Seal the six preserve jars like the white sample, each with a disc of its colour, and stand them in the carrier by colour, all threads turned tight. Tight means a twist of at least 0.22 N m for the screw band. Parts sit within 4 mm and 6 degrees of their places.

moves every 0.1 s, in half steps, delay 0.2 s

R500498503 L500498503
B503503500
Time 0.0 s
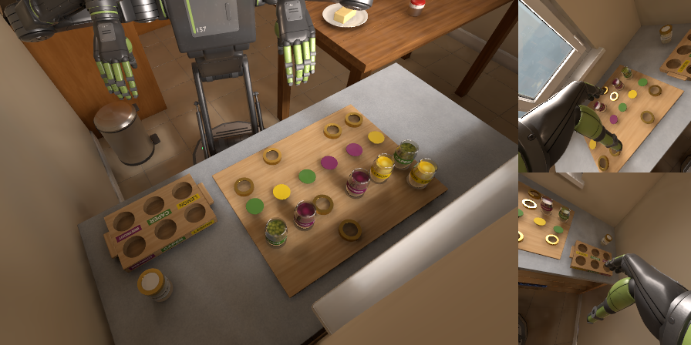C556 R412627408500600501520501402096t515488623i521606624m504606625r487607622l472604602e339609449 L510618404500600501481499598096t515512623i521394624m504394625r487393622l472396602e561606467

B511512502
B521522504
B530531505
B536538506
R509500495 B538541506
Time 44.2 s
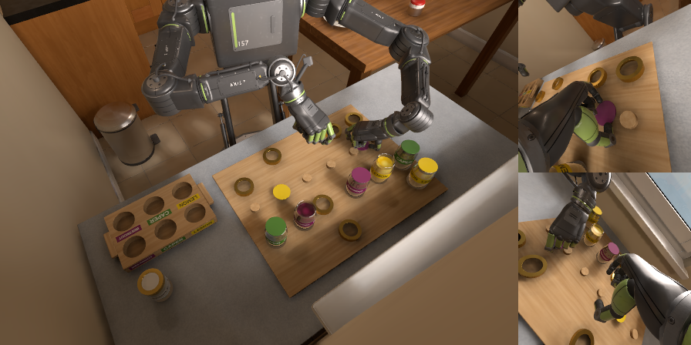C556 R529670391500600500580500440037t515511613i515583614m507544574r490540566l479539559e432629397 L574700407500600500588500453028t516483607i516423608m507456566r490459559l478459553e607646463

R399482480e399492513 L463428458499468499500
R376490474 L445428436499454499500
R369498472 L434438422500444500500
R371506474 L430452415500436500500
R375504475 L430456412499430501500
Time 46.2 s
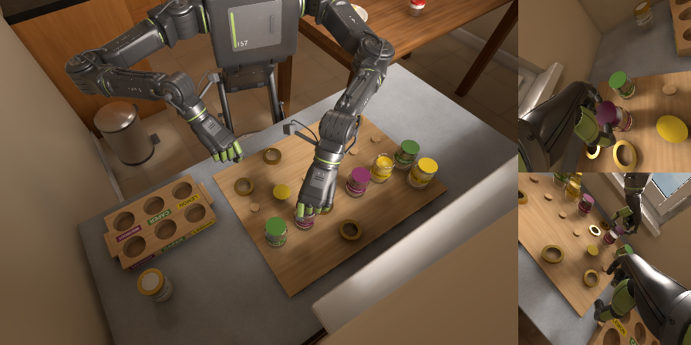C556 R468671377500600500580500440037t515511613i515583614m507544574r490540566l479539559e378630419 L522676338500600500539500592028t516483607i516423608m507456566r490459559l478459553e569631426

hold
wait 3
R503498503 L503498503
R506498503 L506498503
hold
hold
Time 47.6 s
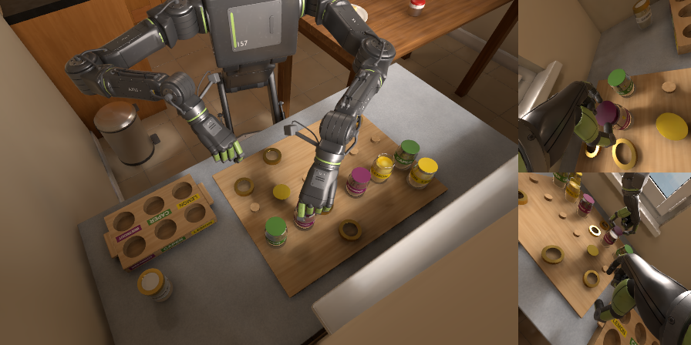C556 R469671377500600500580500440037t515511613i515583614m507544574r490540566l479539559e378630419 L523678339500600500539500592028t516483607i516423608m507456566r490459559l478459553e570632427

L500506503t499497500i500504499
Lt500499500i500501500
Lt500501500i500499500
Lt500503501i500497502
Lt499506505i499494506
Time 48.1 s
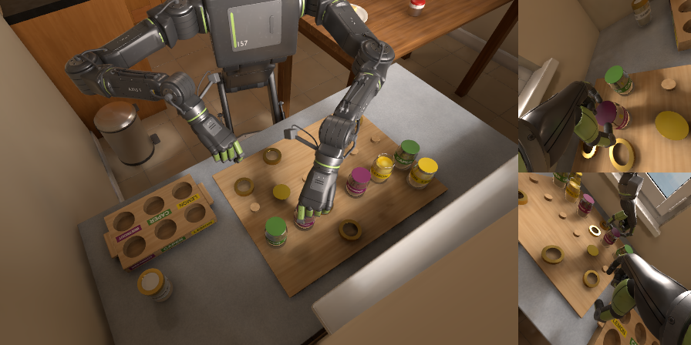C556 R469671377500600500580500440037t515511613i515583614m507544574r490540566l479539559e378630419 L523681339500600500539500592028t516483607i516423608m507456566r490459559l478459553e570634427

Lt499506506i499495506m500500504r500500502l500501502
Lt499503504m500500506l501502503
Lm500500506l501502503
Lm500500504r500500502l501501503
L501484504l500500502
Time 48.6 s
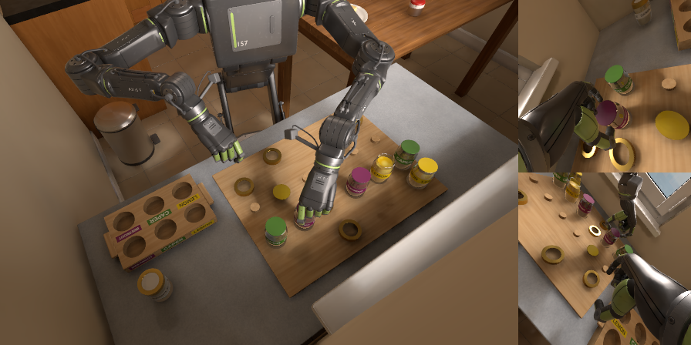C556 R469671377500600500580500440037t515511613i515583614m507544574r490540566l479539559e378630419 L523681339500600500539500592038t515489613i515417614m507457571r490459561l479461556e570634427

L500470506r500500502e500478497
L492464518m500500501r500500502l500500501
L479470539500502500500r500500502l500500502
L463488565500506500500r500500502
L449510583501510501500
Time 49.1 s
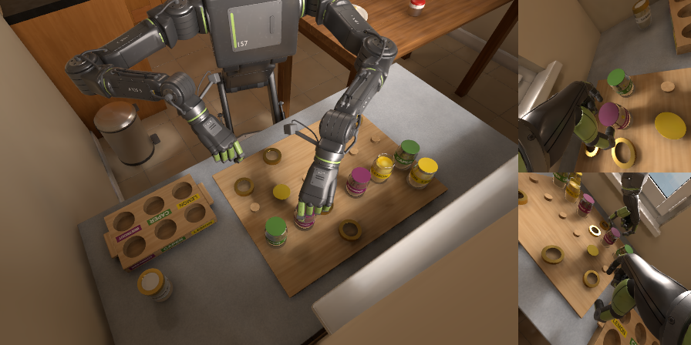C556 R469671377500600500580500440037t515511613i515583614m507544574r490540566l479539559e378630419 L522675341500600500539500592037t515489613i515417614m507457574r490459564l479462558e573629428

L449534583501510501500r500501501
L457546571500508500500r500501501
L473542545
L491532520
L498518507501502501500
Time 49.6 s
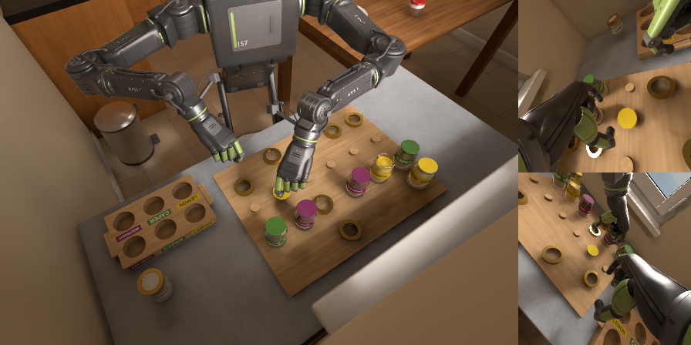C556 R469671377501600500580500440037t515511613i515583614m507544574r490540566l479539559e378630419 L509682360500600499546500589037t515489613i515417614m507457574r490460566l478461560e579635432

L500504503
hold
hold
hold
L500512503
L500528503e497506500
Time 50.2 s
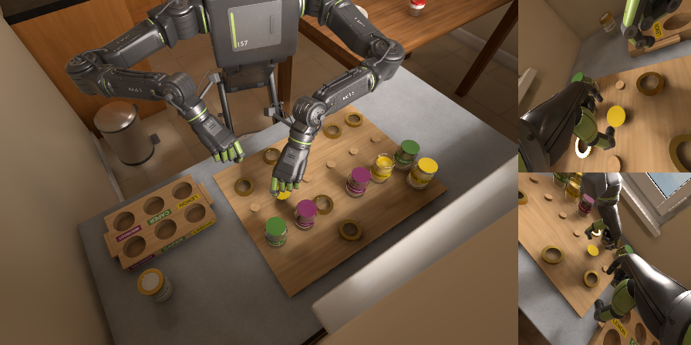C556 R469671377500600500580500440037t515511613i515583614m507544574r490540566l479539559e378630419 L508686361500600500547500588037t515489613i515417614m507457574r490460566l478461560e579636432

L501538501e494514500
L500538500
L500534503
L501524501
L501514501
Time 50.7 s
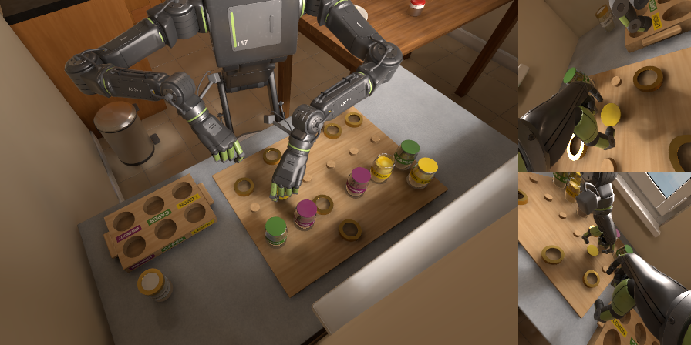C556 R469671377500600500580500440037t515511613i515583614m507544574r490540566l479539559e378630419 L508694361500600500547500588037t515489613i515417614m507457574r490460566l478461560e578640432

L501508504
hold
hold
L501498501t501496495i501505493
Lt501495494
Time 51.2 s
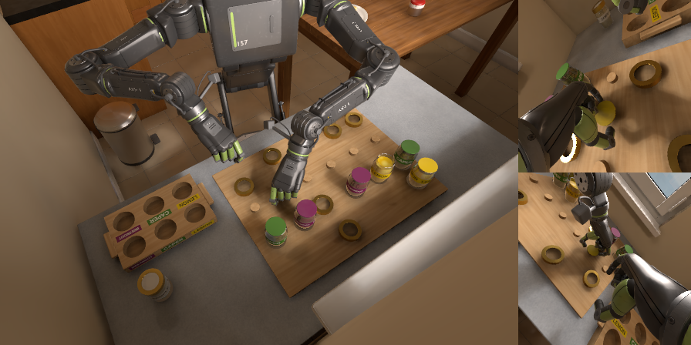C556 R469671377500600500580500440037t515511613i515583614m507544574r490540566l479539559e378630419 L508698362500600500547500588037t515489613i515417614m507457574r490460566l478461560e577642432

Lt501496495i501504495
Lt500497498i500504499
Li500501499
Lt500496499i500504499m500500497r500499498l501499498
Lr500500497
Lt501496499m500500497r500500497l501500497
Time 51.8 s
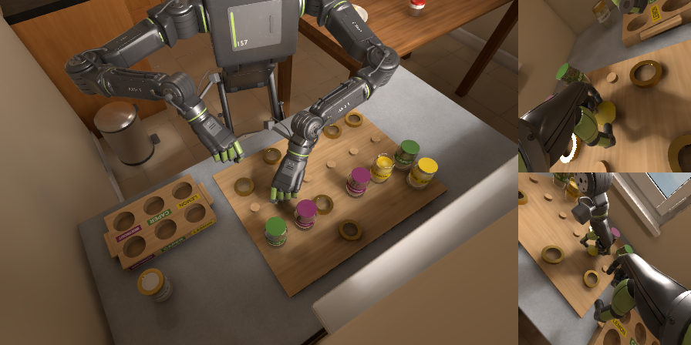C556 R469671377500600500580500440037t515511613i515583614m507544574r490540566l479539559e378630419 L508698361500600500547500588028t516483607i516423607m507457573r490460565l479461559e577642432

Lt500496499m500500497r500500497l500500497
Li501505499m500500497r500500497
Lm500500497r500500497l500500498
L501496501
L501482501m500499498r500499498l500499498
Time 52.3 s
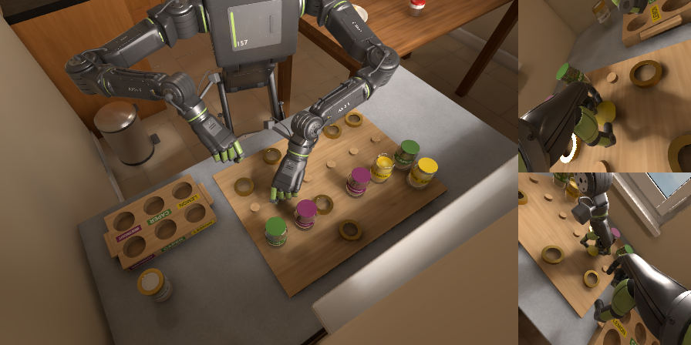C556 R469671377500600500580500440037t515511613i515583614m507544574r490540566l479539559e378630419 L508698361500600500547500588028t516482607i516423608m507457568r490460560l479461555e577642432

L507462504
L531440509500498500500
L559426513
L587428519500498500500e564458536
L607440523500496500500
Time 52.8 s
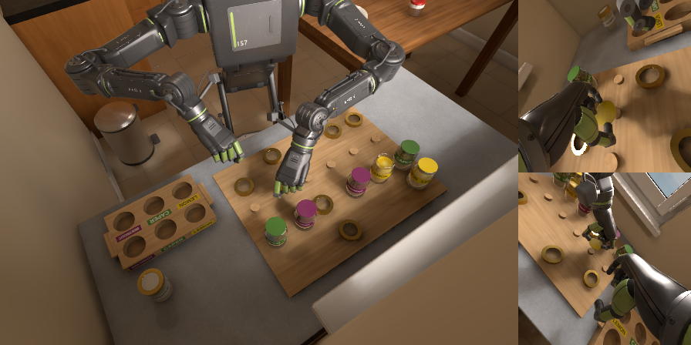C556 R469671377501600500580500440037t515511613i515583614m507544574r490540566l479539559e378630419 L514686363500600500546500589028t516482607i516423608m507456566r490459559l478460553e583636435

L614452524
L617458525500496500500
L620466525501496499500
L622474525503496500500e553484565
L621482523501496501500
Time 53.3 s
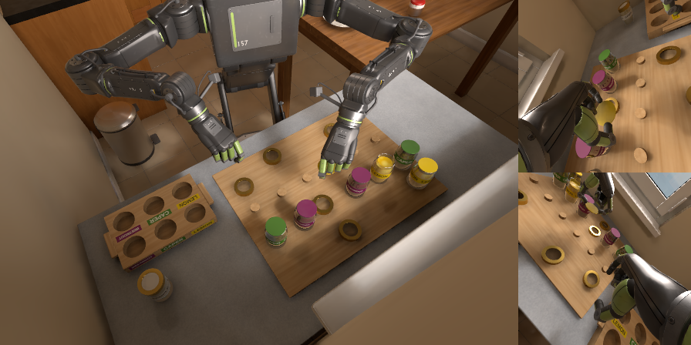C556 R469671377500600500580500440037t515511613i515583614m507544574r490540566l479539559e378630419 L545673369500600500543500590028t516482607i516423608m507456566r490459559l478460553e602630451

L621488523500496500500
L614500524500496500500
L603510521
L569520515501498499500
L534522507
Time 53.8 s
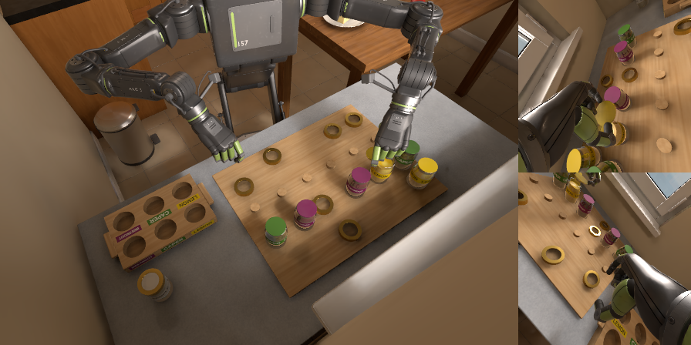C556 R469671377500600500580500440037t515511613i515583614m507544574r490540566l479539559e378630419 L577672375499600500540500592028t516482607i516423608m507456566r490459559l478460553e612630468

L511514503
hold
hold
L497498503
hold
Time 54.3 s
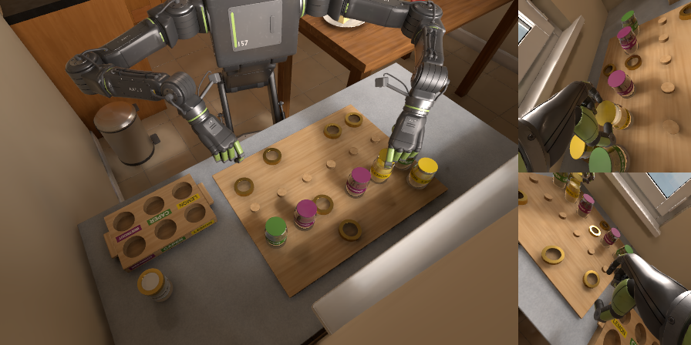C556 R469671377500600500580500440037t515511613i515583614m507544574r490540566l479539559e378630419 L582676376500600500539500592028t516482607i516423608m507456566r490459559l478460553e613631470

L499498501
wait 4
L497498500
L496498501
hold
hold
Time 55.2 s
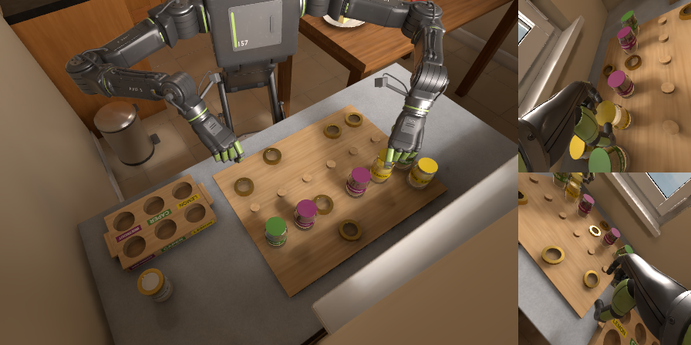C556 R469671377500600500580500440037t515511613i515583614m507544574r490540566l479539559e378630419 L582676376500600500539500592028t516482607i516423608m507456566r490459559l478460553e613631469

hold
R508490506t500496506i500506509 L499506501
R522486515t500494509 L500514500
R547500530 L500518500
R570516542 L500516503
